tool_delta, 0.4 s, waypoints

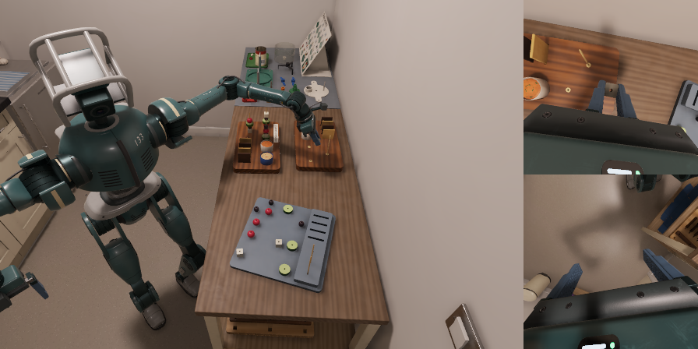R -580 778 332, 0 100 0, 72 0 70, 110. L 240 857 1089, 49 87 -6, -13 0 -99, 21. Base. Camera 1011, 0 70 72, 100 0 0

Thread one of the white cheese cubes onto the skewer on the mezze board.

R500500500 L524440502506501492498 B500501500
